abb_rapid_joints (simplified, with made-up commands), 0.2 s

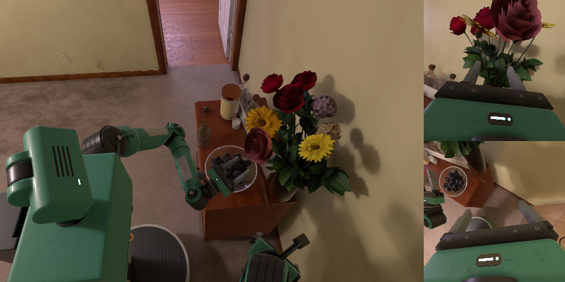R joints 128 45 -112 116 -78 58 -151, 568 -125 1271, 38 33 -86, 65 -76 0, 110. L joints 35 35 -67 128 -63 -100 82, 542 204 1159, 86 44 28, 41 -90 16, 62. Torso joints 740. Camera 360 -238 2021, 8 55 -83, 99 -11 2
T_ROB_R: MoveAbsJ [127.8,44.8,-111.6,115.7,-78.2,57.7,-150.9], v10, fine, tool0;
T_ROB_R: g_MoveTo 110.0;
T_ROB_L: MoveAbsJ [34.7,35.1,-67.2,127.6,-62.9,-99.7,81.7], v10, fine, tool0;
T_ROB_L: g_MoveTo 62.0;
Set_torso [740.0];

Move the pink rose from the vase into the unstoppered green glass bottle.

T_ROB_R: MoveAbsJ [127.8,44.8,-111.5,115.7,-78.2,57.7,-150.9], v10, fine, tool0;
T_ROB_L: MoveAbsJ [35.6,28.9,-65.8,123.9,-63.3,-99.2,80.5], v200, fine, tool0;
